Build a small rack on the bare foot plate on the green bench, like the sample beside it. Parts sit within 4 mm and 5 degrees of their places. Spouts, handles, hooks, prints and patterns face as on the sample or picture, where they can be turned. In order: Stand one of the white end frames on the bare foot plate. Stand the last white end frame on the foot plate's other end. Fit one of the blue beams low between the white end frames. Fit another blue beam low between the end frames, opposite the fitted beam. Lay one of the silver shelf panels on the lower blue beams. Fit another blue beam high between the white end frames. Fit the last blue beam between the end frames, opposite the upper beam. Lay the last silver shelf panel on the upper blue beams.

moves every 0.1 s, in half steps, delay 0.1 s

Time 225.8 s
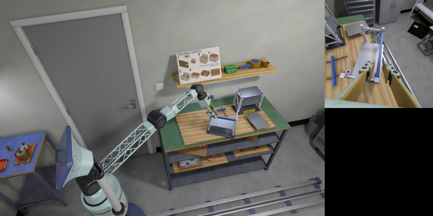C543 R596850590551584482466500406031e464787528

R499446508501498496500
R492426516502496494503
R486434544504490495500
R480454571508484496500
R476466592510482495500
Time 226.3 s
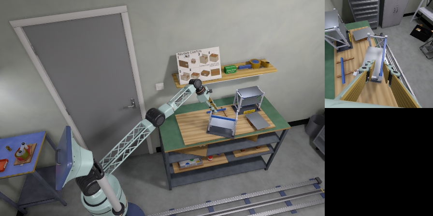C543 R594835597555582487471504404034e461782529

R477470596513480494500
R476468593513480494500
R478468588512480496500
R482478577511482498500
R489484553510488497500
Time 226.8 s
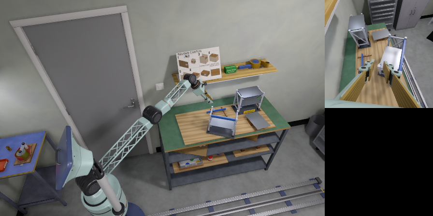C543 R587827621559581505488514402034e455780534

R498486529508492496500
R503498514
hold
R502498501
hold
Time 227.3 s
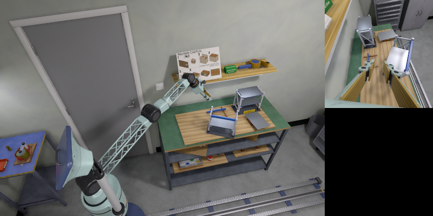C543 R586825626560580510493518402034e453776535

B497502500
B489507500
B478514500
R502504501499500502500 B468522500
B460528499
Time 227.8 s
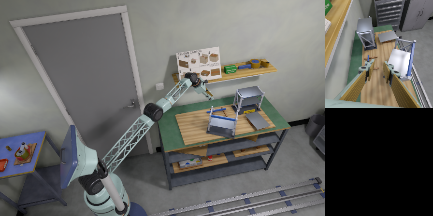C543 R593825628560579511493518402034e458774535

B453531499
B449533500
B448535500
B449534500
B453531500
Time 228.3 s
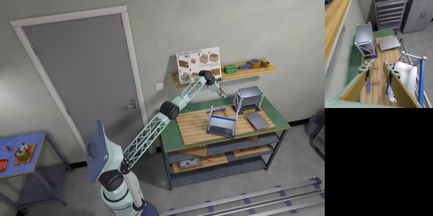C543 R625825632559580510493518402034e490777540

B459528500
B466523499
R500498500 B475516499
B486509500
hold
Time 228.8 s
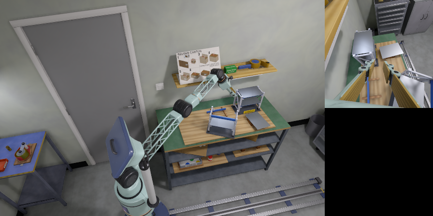C543 R649825635559580510493518402034e517778544

hold
hold
hold
hold
hold
hold
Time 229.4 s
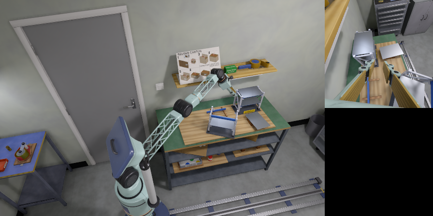C543 R648825636559580510493518402034e516777544

R500504500e500504500
R500514500e500514500
R500526500e500526500
R500536500e500536500
R500542500e500542500
R500550500e498534499
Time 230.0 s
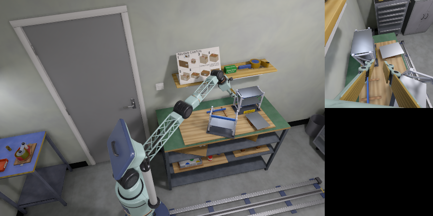C543 R648830636559580510493518402034e516782544

R500556500e497530497
R500548500e498534499
R500544500e500540500
R500540500e500542500
R500544500e500542500
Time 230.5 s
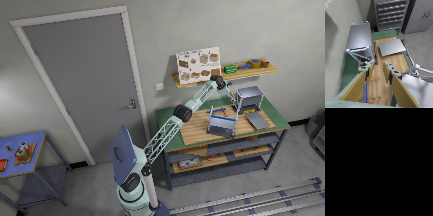C543 R649843636559580510493518402034e516793544

R500544500e500542500
R500540500e500542500
R500540500e500540500
R498540499e500540500
R500542500e500542500
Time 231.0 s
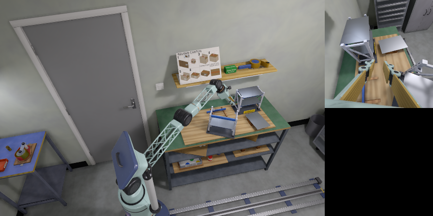C543 R649855636559580510493518402034e516804544

R500540500e500542500
R500540500e500542500
R500544500e500544500
R500544500e500542500
R500540500e500540500
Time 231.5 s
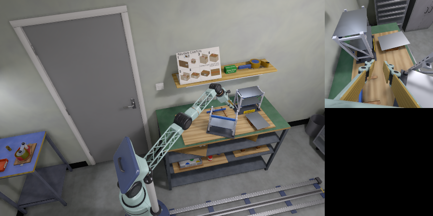C543 R648867636559580510493518402034e516816544

R500534500e500540500
R500528500e502548501
R501520498e503544503
Re502524501
hold
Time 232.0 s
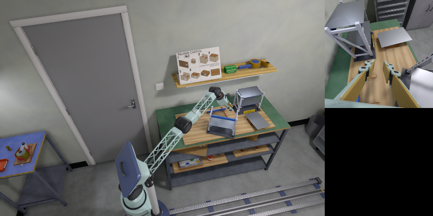C543 R649875636559580510493518402034e516827544

hold
hold
hold
R492496521503496499500
R483492545505490498500
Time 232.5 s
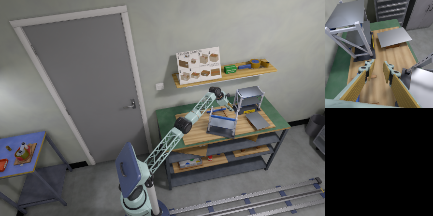C543 R649875635559580510493518402034e516828544

R475500567506486496500
R471520579506484496500
R475550578503484497500
R480570565500484496500
R477582555493486495500
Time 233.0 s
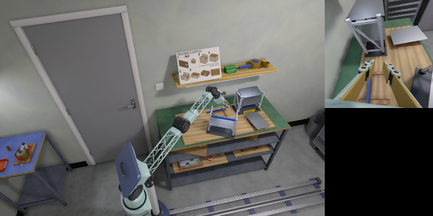C543 R642879652559578520505521402034e513833549

R463564546489488494500
R467550537489492494500
R473524520491496495500
R485512511
hold
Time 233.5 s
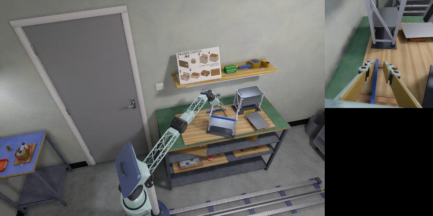C543 R634894663561577519515512402034e507840556

hold
hold
hold
hold
hold
R498502499
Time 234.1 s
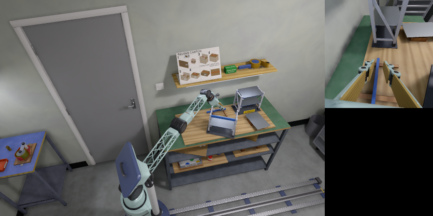C543 R634895663561577519515512402034e507841557

hold
hold
hold
hold
R489508502499498504500
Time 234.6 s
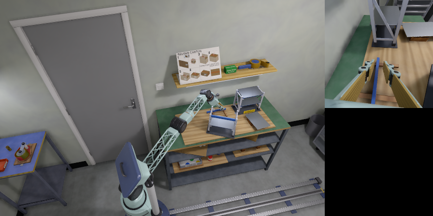C543 R633895663561577519515512402034e507839556

R477520504499498508500
R473528503498498510500
R472530500498498512500
R475528499498498512500
R481524499499498508500
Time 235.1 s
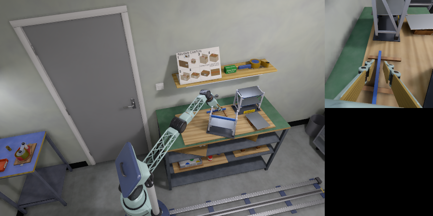C543 R627901664555582519516512402034e507840557

R491514496
R494502498499500502500
hold
R498500499499500502466
hold
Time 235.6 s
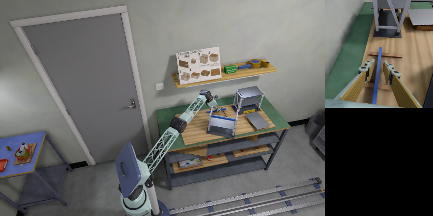C543 R625903664552583518516512402034e507840557

hold
R501498498
hold
hold
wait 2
R503482497
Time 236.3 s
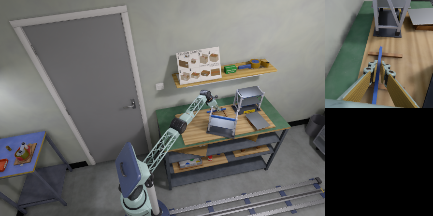C543 R626904664552584518516511402011e507842557

R510464491503502499500
R525454479508504501500
R539446470514506503500
R546438464513510505500
R539422459512512502500
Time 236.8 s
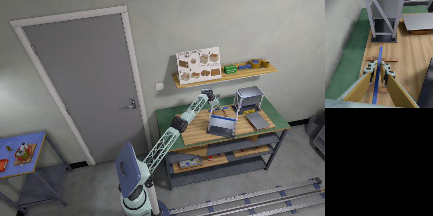C543 R631894660553583521513516402011e509835553

R535418451508514501500
R534428449506514500500
R534468449504516501500
R532490448500516500500
R522502459497512501500
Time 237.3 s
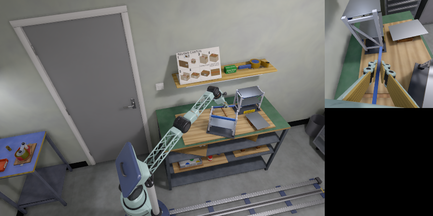C543 R641877647553582521499525403011e514826545

R512512473497508501500
R504506484
R500500494498502499500
hold
hold
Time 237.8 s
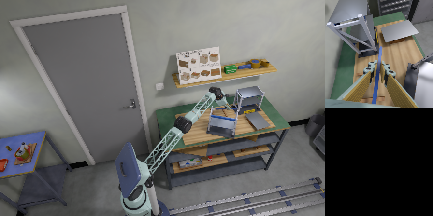C543 R644878640554582516493524403011e516825544

hold
R500496500e504504501
R500486500e504494501
R500474500e502478501
R498464499e502468501
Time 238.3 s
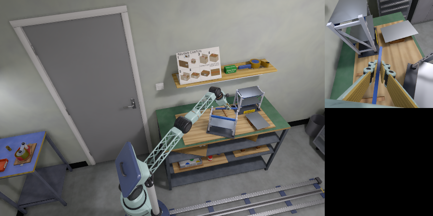C543 R644877640554582516493523403011e516825544

R498456499e505480504
R500456500e507492505
R500464500e505482504
R500466500500500500500e502468501
R500464500e500462500
